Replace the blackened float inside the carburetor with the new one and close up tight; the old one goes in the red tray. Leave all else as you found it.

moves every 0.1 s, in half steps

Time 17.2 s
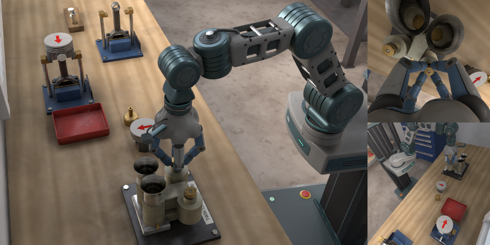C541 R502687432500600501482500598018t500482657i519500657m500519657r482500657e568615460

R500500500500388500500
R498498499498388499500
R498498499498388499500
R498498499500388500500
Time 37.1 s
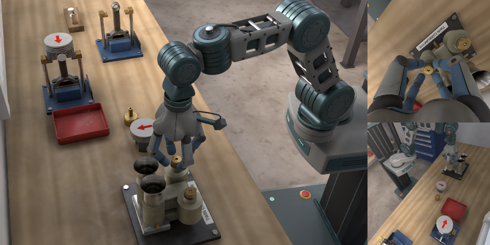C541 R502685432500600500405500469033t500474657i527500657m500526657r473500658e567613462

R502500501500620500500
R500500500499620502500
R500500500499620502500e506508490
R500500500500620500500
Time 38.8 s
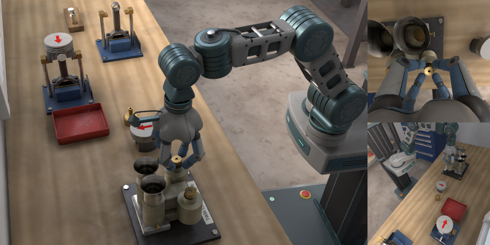C541 R502686432500600500551500586027t500477657i523500657m500524657r476500658e569616459

Rt500505500i495500500m500496500r505500500
Rt500505500i495500500m500496500r505500500
Rt500500499i500500499m500495500r505500500
Rt500507497i489500495m500490496r510500495
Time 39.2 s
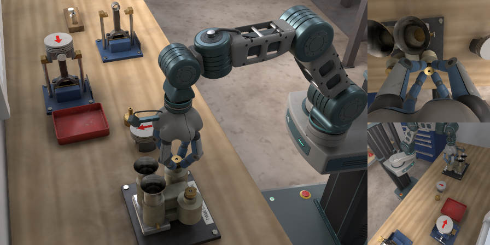C541 R502686432500600500551500586022t500480658i521500658m500521658r480500658e569616459

Rt500520488i469500481m500471482r529500481
Rt500526484i461500473m500464474r537500473
Ri463500474
R500498500499492502500t500524486r535500475
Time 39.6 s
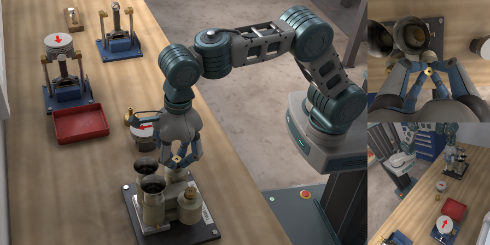C541 R502686432500600500551500586017t500483656i519500657m500519657r482500657e569616458

R500498500500456500500t500523486
R499498502500414500500e500500500
R499498502500392500500t500525484i462500472m500463473r537500472
R500498500500388500500t500528482i458500467m500459468r541500467
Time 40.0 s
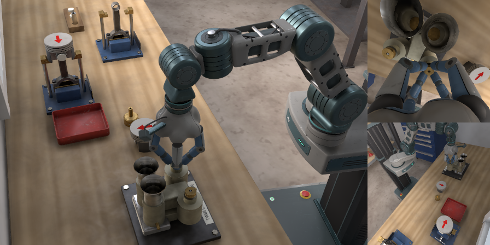C541 R502686432500600500491500600017t500483656i519500657m500519657r482500657e569616459

R500498500500388500500t500531479i455500462m500456463r544500462
R500496500500390500500t500532477i453500459m500454460r546500459
R498496499500390500500
R498498499500388500500i453500460e495498504
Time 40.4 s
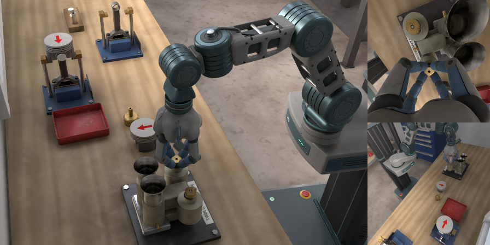C541 R502686432500600500422499562017t500483656i518500657m500519657r482500657e568614460

R498496499500388500500
R498496499500388500500
R498496499500388500500
R498496499500388500500
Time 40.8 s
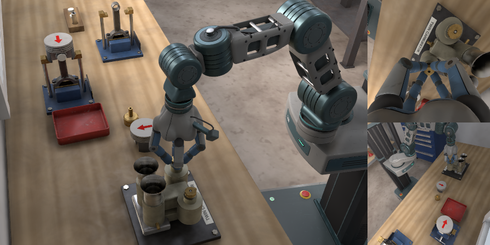C541 R502686432499600500401499485017t500483656i518500657m500519657r483500657e568613462

R498496499500388500500e496498502
R499496497500388500500
R499496497500390500500
R499496497501388498500
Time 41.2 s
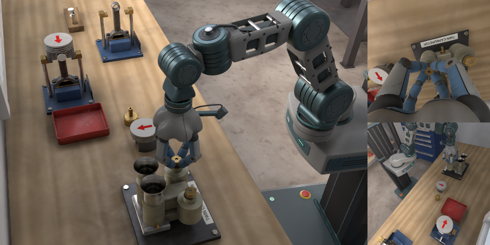C541 R502686433500600500443500418017t500483656i518500657m500519657r483500657e567612463

R501496498500388500500
R501496498500388500500
R501496498500388500500
R501496498500388500500t500531478
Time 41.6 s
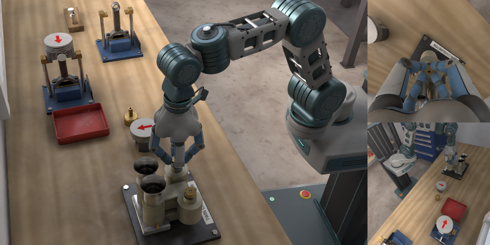C541 R502686432500600500522500402017t500483656i519500657m500519657r483500657e565611465

R501496498500390500500e498498503
R501496498502390501500
R503500499502388501500
R502500501500388500500
